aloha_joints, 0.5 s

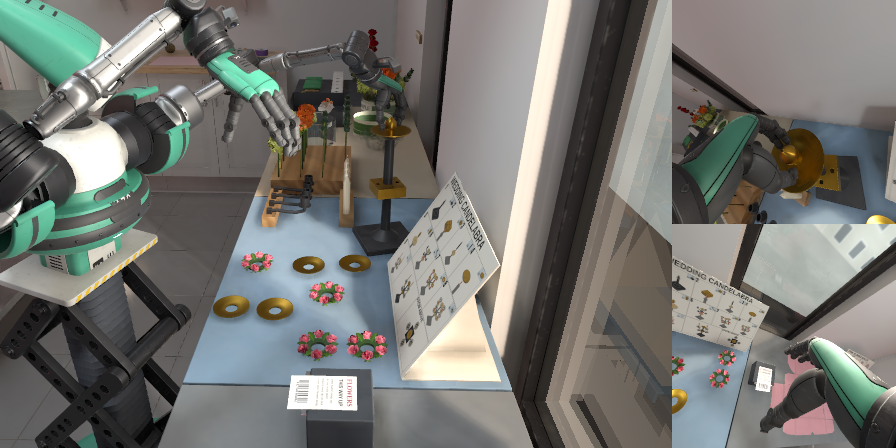R joints 126 28 -75 94 -94 103 -115, 451 -40 469, -1 0 -100, 100 0 -1, 96, tips 15 -12 123, 21 106 124, 4 106 125, -13 107 122, -28 104 102. L joints 139 67 -121 82 67 -92 73, 521 528 345, 3 2 -100, -43 -90 -3, 38, tips 15 -21 124, 24 -74 126, 6 -74 125, -10 -40 65, -22 -39 59. Torso joints 295. Base. Camera 835 -762 743, -30 84 -46, 94 34 1
[2.427, 1.162, -2.104, 1.438, 1.175, -1.603, 1.268, 0.40, 0.015, -0.021, 0.124, 0.024, -0.074, 0.126, 0.006, -0.074, 0.125, -0.010, -0.040, 0.065, -0.022, -0.039, 0.059, 2.191, 0.489, -1.313, 1.642, -1.640, 1.790, -2.008, 1.00, 0.015, -0.012, 0.123, 0.021, 0.106, 0.124, 0.004, 0.106, 0.125, -0.013, 0.107, 0.122, -0.028, 0.104, 0.102, 0.295, 0.000, 0.000, 0.000]

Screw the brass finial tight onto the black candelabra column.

[2.277, 0.868, -2.120, 1.075, 1.262, -1.899, 1.754, 0.39, 0.015, -0.020, 0.124, 0.024, -0.074, 0.126, 0.007, -0.074, 0.126, -0.010, -0.040, 0.066, -0.021, -0.039, 0.059, 2.191, 0.490, -1.313, 1.645, -1.639, 1.790, -2.006, 1.00, 0.015, -0.012, 0.123, 0.021, 0.106, 0.124, 0.004, 0.106, 0.125, -0.013, 0.107, 0.122, -0.028, 0.104, 0.102, 0.295, 0.000, 0.000, 0.000]
